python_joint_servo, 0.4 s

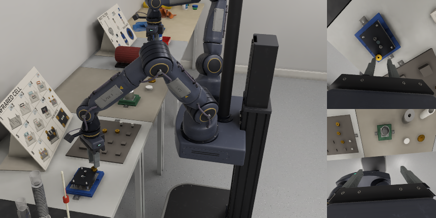R joints -26 -1 -1 105 -18 85 28, 329 -173 314, 0 0 -100, 0 -100 0, 110. L joints 35 29 13 99 -34 49 -134, 429 402 66, 0 0 -100, 74 -67 0, 33. Torso joints 482. Base. Camera -25 1389 900, 17 -85 -50, -98 -20 1
right.servo_j([-0.452, -0.022, -0.014, 1.833, -0.317, 1.490, 0.490])
right.gripper.move(0.110)
left.servo_j([0.616, 0.500, 0.235, 1.733, -0.587, 0.859, -2.344])
left.gripper.move(0.033)
torso.move(0.482)
base.move(0.000, 0.000, 0.000)

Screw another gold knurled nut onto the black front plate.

left.servo_j([0.332, 0.506, 0.052, 1.782, -0.504, 0.816, -1.370])
